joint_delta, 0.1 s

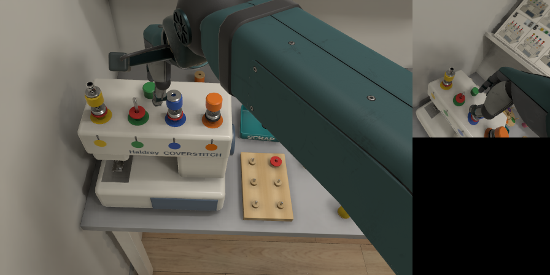R joints 16 9 91 41 18, 618 -133 317, 13 16 -98, 86 -50 3, 22, tips 15 21 124, 15 72 126, 6 43 74. Torso joints 470. Base. Camera 317 71 687, 38 -43 -82, -71 -71 4

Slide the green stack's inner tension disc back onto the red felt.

R522481534485498499t500499500i500500500m500500500 B500500500
